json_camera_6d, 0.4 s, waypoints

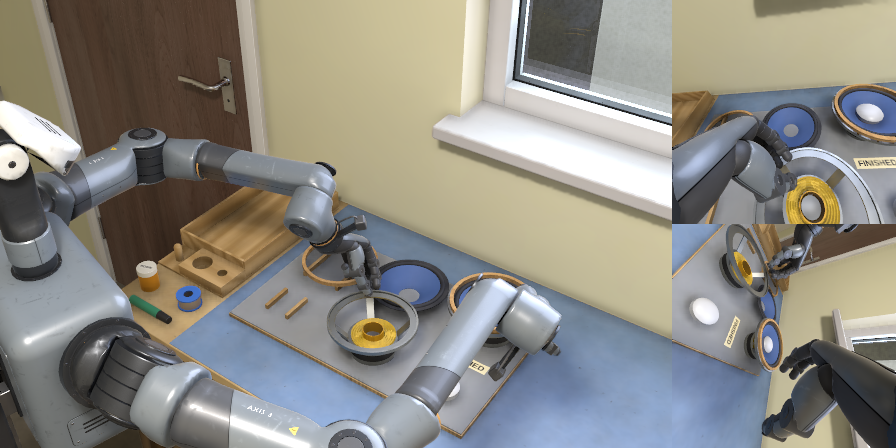R 337 179 1429, 59 44 68, -39 -58 72, 67, tips 17 5 124, 27 88 125, 6 89 125, -13 40 66. L 64 118 1638, 35 91 23, -30 34 -89, 16, tips 17 -31 123, 25 -64 125, 6 -63 124, -13 -40 67. Base. Camera 1193, -4 -80 -59
{"right": {"position": [0.337, 0.179, 1.429], "rotation": [-0.708, 0.687, 0.165, -0.392, -0.577, 0.717], "gripper": 0.067, "thumb": [0.017, 0.005, 0.124], "index": [0.027, 0.088, 0.125], "middle": [0.006, 0.089, 0.125], "ring": [-0.013, 0.040, 0.066]}, "left": {"position": [0.064, 0.118, 1.638], "rotation": [0.887, -0.242, -0.394, -0.301, 0.344, -0.889], "gripper": 0.016, "thumb": [0.017, -0.031, 0.123], "index": [0.025, -0.064, 0.125], "middle": [0.006, -0.063, 0.124], "ring": [-0.013, -0.040, 0.067]}, "base": [0.000, 0.000, 0.000]}

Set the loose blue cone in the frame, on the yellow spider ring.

{"right": {"position": [0.337, 0.179, 1.429], "rotation": [-0.708, 0.687, 0.165, -0.392, -0.577, 0.717], "gripper": 0.067, "thumb": [0.017, 0.005, 0.124], "index": [0.027, 0.088, 0.125], "middle": [0.006, 0.089, 0.125], "ring": [-0.013, 0.040, 0.066]}, "left": {"position": [0.062, 0.107, 1.653], "rotation": [0.862, -0.505, -0.054, 0.050, 0.191, -0.980], "gripper": 0.017, "thumb": [0.017, -0.030, 0.123], "index": [0.025, -0.064, 0.125], "middle": [0.006, -0.064, 0.125], "ring": [-0.013, -0.040, 0.067]}, "base": [0.000, 0.000, 0.000]}
